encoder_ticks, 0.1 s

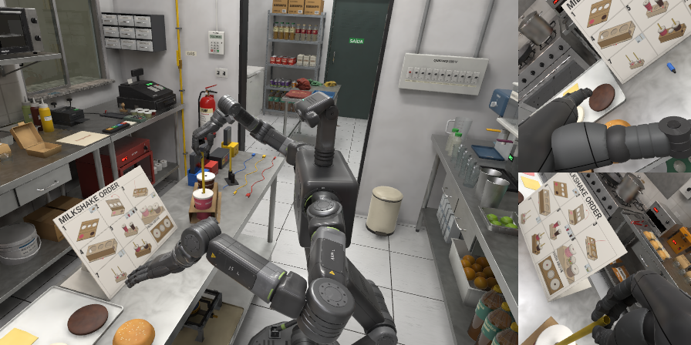R joints 94 58 -55 113 83 -91 33, 446 -232 1181, 4 1 -100, 94 33 5, 0, tips 15 38 124, 24 55 126, 6 52 125, -10 43 56, -22 42 51. L joints 77 84 -62 113 84 -67 16, 437 377 1051, 0 0 -100, -97 26 0, 96, tips 115 7 57, 26 -141 100, 5 -153 102, -17 -145 98, -38 -123 84. Torso joints 303. Base. Camera 221 1055 1709, 0 -91 -42, -100 -1 4
3119,2713,1424,3338,2993,1013,2428,0,15,38,124,24,55,126,6,52,125,-10,43,56,-22,42,51,2926,3000,1344,3337,3009,1282,2225,96,115,7,57,26,-141,100,5,-153,102,-17,-145,98,-38,-123,84,303,0,0,2048

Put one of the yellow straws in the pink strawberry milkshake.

3105,2720,1421,3349,2987,1023,2431,0,17,48,121,22,47,122,6,49,124,-10,43,56,-21,41,52,2926,2999,1344,3337,3009,1282,2225,96,115,8,57,26,-141,100,4,-154,101,-17,-145,97,-38,-123,85,303,0,0,2048
